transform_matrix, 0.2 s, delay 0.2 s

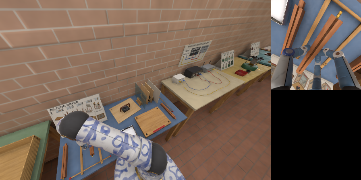R 416 321 802, 0 -12 -99, 1 99 -12, 17, tips 0 -25 147, 6 10 141, -6 10 141. Base. Camera 14 112 1617, 66 -35 -67, -47 -88 0
matrix: -1.000 0.007 0.003 0.416 0.006 0.993 -0.121 0.321 -0.004 -0.121 -0.993 0.802; gripper: 0.017; thumb: 0.000 -0.025 0.147; index: 0.006 0.010 0.141; middle: -0.006 0.010 0.141
base: 0.000 0.000 0.000

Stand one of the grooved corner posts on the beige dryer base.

matrix: -1.000 0.012 0.002 0.416 0.012 0.992 -0.122 0.321 -0.003 -0.122 -0.993 0.833; gripper: 0.002; thumb: 0.000 -0.006 0.139; index: 0.000 0.000 0.136; middle: 0.000 0.000 0.135
